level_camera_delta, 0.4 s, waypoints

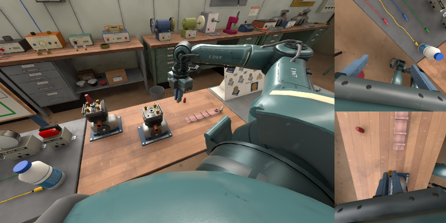R 52 345 436, -1 100 1, 60 1 -80, 10. L -532 238 -57, 1 100 0, 61 0 79, 110. Base. Head -40 45. Camera 497, 0 71 71, 100 0 0

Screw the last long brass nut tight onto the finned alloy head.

R496402495500428500497 L500500499500500501500 B500500500
